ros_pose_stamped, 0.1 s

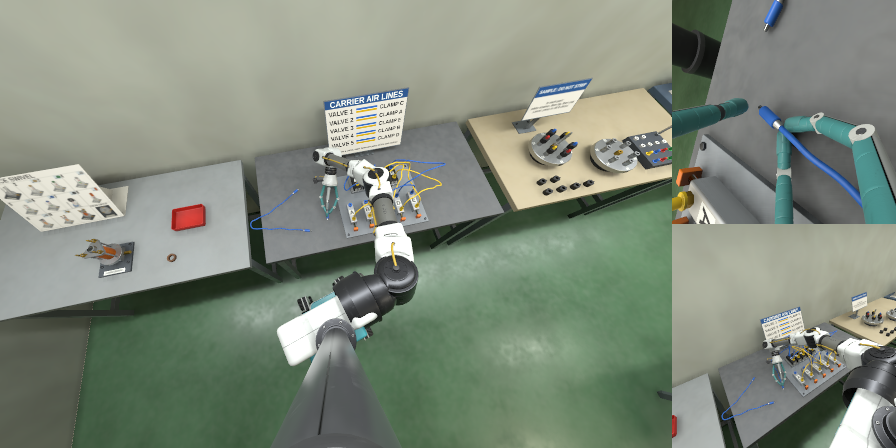R 493 -227 18, -60 40 -69, 58 -38 -72, 28, tips 0 -47 200, 6 4 199, -6 4 200. Base. Head -28 69. Camera 28 -34 1140, 32 -16 -93, -46 -89 0
pose: {position: {x: 0.4929, y: -0.2265, z: 0.0179}, orientation: {x: -0.811, y: -0.435, z: 0.183, w: 0.346}}
gripper: {position: 0.0280}
thumb: {thumb_x: 0.0000, thumb_y: -0.0469, thumb_z: 0.1995}
index: {index_x: 0.0063, index_y: 0.0037, index_z: 0.1995}
middle: {middle_x: -0.0060, middle_y: 0.0037, middle_z: 0.1999}
base: {forward: 0.0000, left: 0.0000, turn_left: 0.000}
head: {pan: -0.482, tilt: 1.200}

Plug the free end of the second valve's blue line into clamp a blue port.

pose: {position: {x: 0.4933, y: -0.2266, z: 0.0178}, orientation: {x: -0.811, y: -0.435, z: 0.183, w: 0.345}}
gripper: {position: 0.0231}
thumb: {thumb_x: 0.0000, thumb_y: -0.0379, thumb_z: 0.2005}
index: {index_x: 0.0063, index_y: 0.0034, index_z: 0.1994}
middle: {middle_x: -0.0063, middle_y: 0.0035, middle_z: 0.1993}
base: {forward: -0.0001, left: 0.0000, turn_left: 0.000}
